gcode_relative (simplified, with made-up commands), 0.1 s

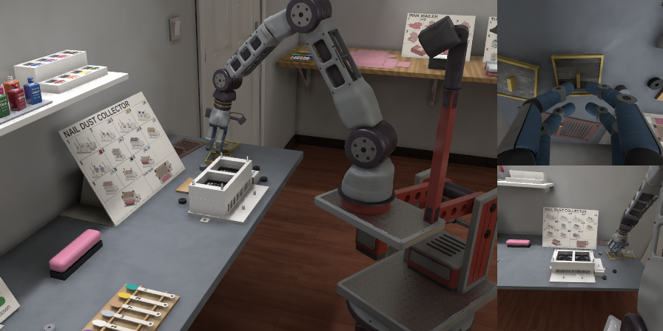R 537 -520 833, 15 -14 -98, 72 69 1, 16, tips 19 -16 147, 18 16 146, -18 16 147, -18 -16 147. Base. Camera 1489 954 1530, -55 -73 -40, -80 60 0

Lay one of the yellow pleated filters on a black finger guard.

G91 G1 X-1.0 Y0.3 Z-4.1 A0.0 B0.0 C0.0 S16.2
